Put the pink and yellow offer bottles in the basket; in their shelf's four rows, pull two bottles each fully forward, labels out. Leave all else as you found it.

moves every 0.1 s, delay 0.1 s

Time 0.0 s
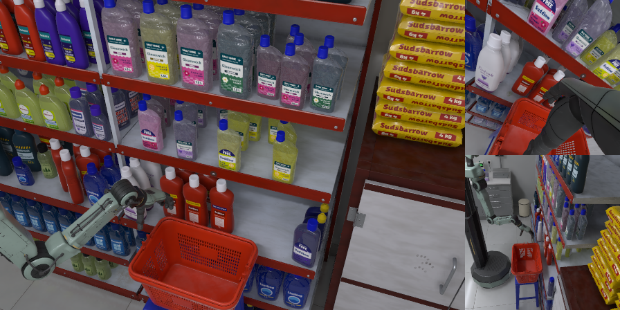C541 R423823539500600500553500585115t519487648i527625649m505626650r484626645e344797467

hold
R494495503499498498500t500503501i500497501m500496500r500496500
R485487509498495495500t500506502m500498500
R473477516496491492500t500519504i500490503m500494501
R463469522494487489500t500501500i500499500m500499500
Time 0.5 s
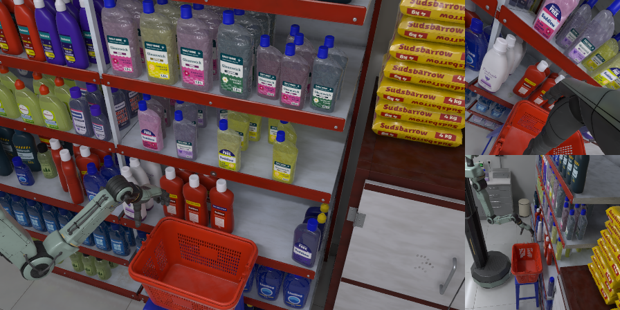C541 R419819541505600498549499587112t519491649i527622650m505623650r484623645e343797467

R457464526494485487500m500499500
R454461527494484486500t500491498
R454460527495483485500
R454460526496483485500
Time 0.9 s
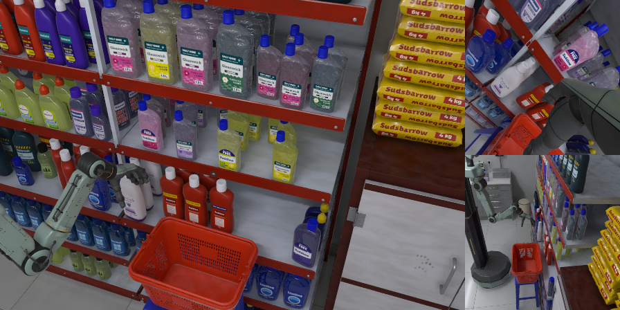C541 R400802553528596492527500596109t519491649i527617651m505622650r484622645e339797471

R454460525497483486500
R454459526499483486500
R454460525500483485500
R455460524500483485500
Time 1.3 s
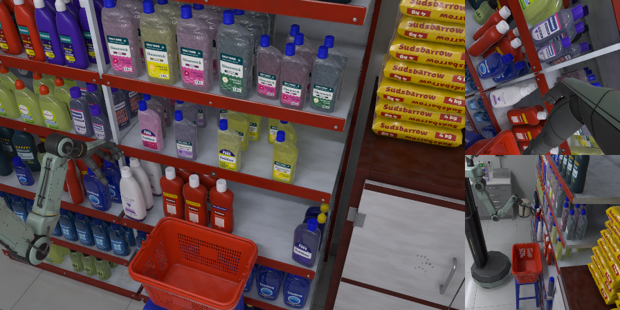C541 R381784564551586500501500600110t519491649i527617651m505622650r484622645e335796480

R456459524501483486500
R457458524503483487500
R457459523503483487500
R457459522504483487500
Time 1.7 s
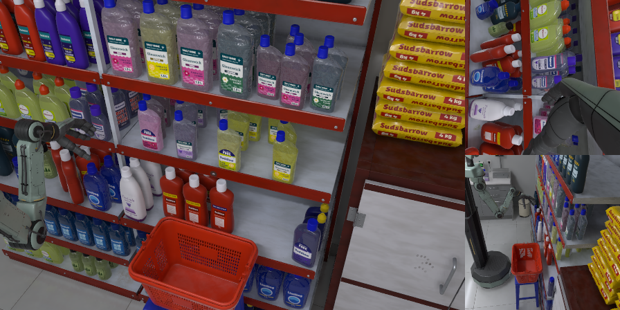C541 R362765576567572517475500597110t519491649i527617651m505622650r484622645e330793491

R458458521505483487500
R458458520506483487500
R458458520507482488500
R459458518508482489500
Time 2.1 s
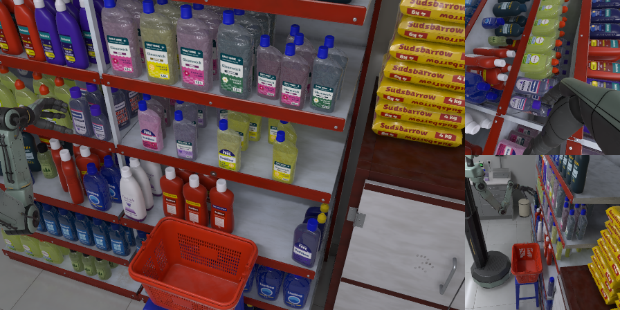C541 R343745586572556541451500587110t519491649i527617651m505622650r484622645e322788502

R459457517508482490500
R460457516509481490500
R460457514509481491500
R460457513510481492500
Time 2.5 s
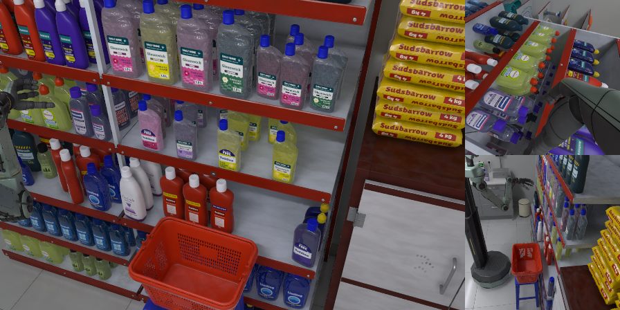C541 R324725595565537567428500570110t519491649i527617651m505622650r484622645e315782512

R462457512510481493500
R465460509510482494500
R472467507508485496500
R480477505506489498500
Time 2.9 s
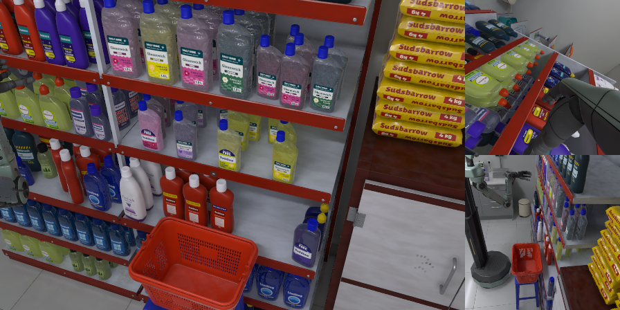C541 R306706600547520586412500548110t519491649i527617651m505622650r484622645e311774521

R489487503503493499500
hold
hold
hold
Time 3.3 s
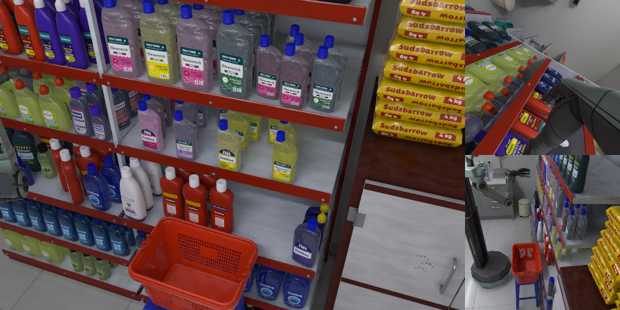C541 R302701602540516590408500540110t519491649i527617651m505622650r484622645e310771524

hold
R500501500
R500506500e500507499
R500513500e500514500
R501518500e500520500
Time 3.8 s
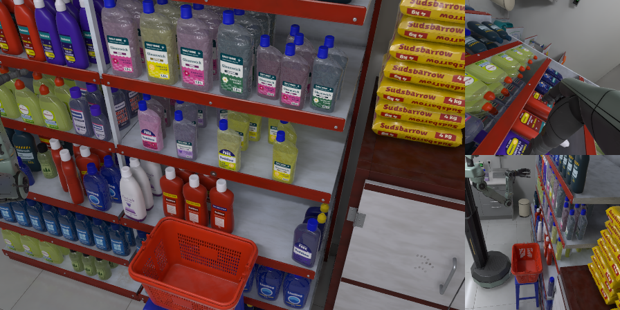C541 R302702602540516590408500540110t519491649i527617651m505622650r484622645e311772524

R501522500e501523497
R500524500e501524495
R500520500e500521498
R500518499e500519500
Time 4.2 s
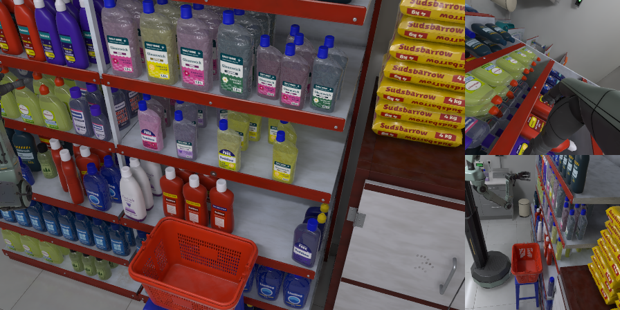C541 R302712602540516590408500540110t519491649i527617651m505622650r484622645e311782522

R500519500e500520499
R500519500e500520499
R500517500e500518501
R500517500e500519500
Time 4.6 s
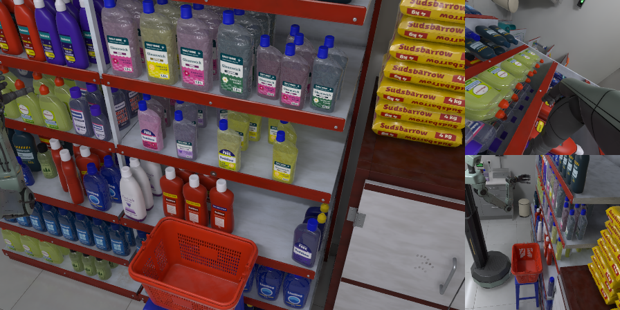C541 R302720602540516590408500540110t519491649i527617651m505622650r484622645e311790522

R500518500e500519500
R500518500e500519500
R500516500e500518501
R500517500e500518500
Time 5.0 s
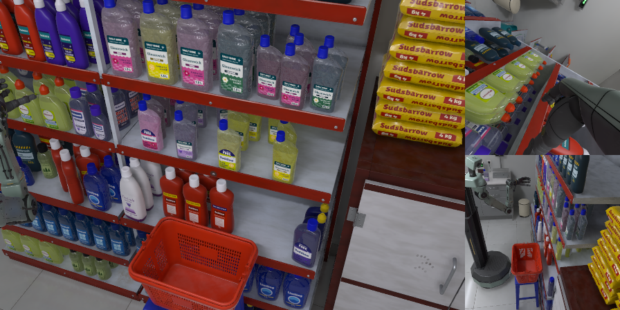C541 R302728602540516590408500540110t519491649i527617651m505622650r484622645e311798522

R500517500e500518501
R500518500e500519500
R500518500e500519500
R500515500e500516503
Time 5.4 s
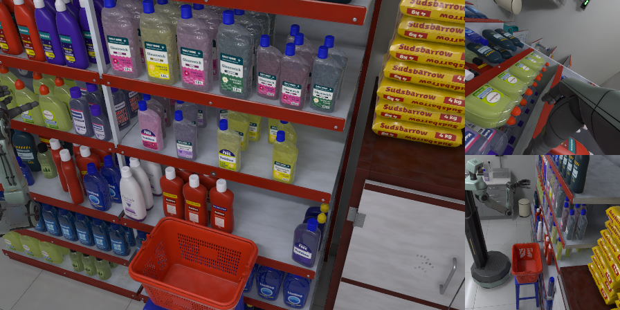C541 R302736602540516590408500540110t519491649i527617651m505622650r484622645e311806522

R500508499e499510506
Re499504504
hold
hold
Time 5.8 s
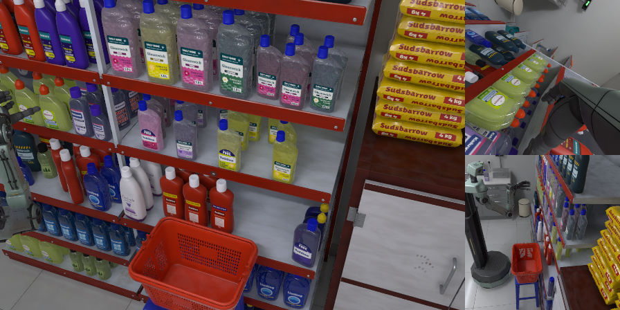C541 R302740602540516590408500540110t519491649i527617651m505622650r484622645e310810524

hold
hold
B499500499
B494500493
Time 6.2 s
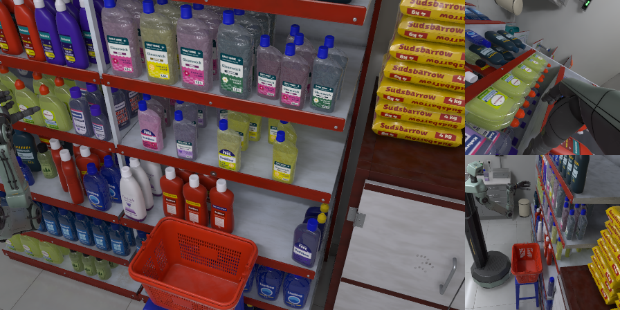C541 R302740602540516590408500540110t519491649i527617651m505622650r484622645e310810524

B487500483
R500499498501500500500 B479501473
B472501464
R501499498 B465501457
